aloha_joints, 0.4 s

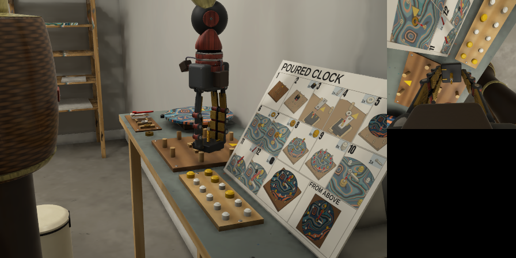R joints 16 42 32 91 -1 15 47, 539 -150 85, 0 0 -100, -89 -46 1, 55. Torso joints 472. Base. Camera 200 -1029 369, 31 91 -27, 95 -32 -1
[0.288, 0.731, 0.556, 1.586, -0.009, 0.268, 0.816, 0.42, 0.472, 0.000, 0.000, 0.000]

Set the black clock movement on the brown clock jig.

[0.137, 0.730, 0.553, 1.577, 0.019, 0.282, 1.237, 0.35, 0.472, 0.000, 0.000, 0.000]
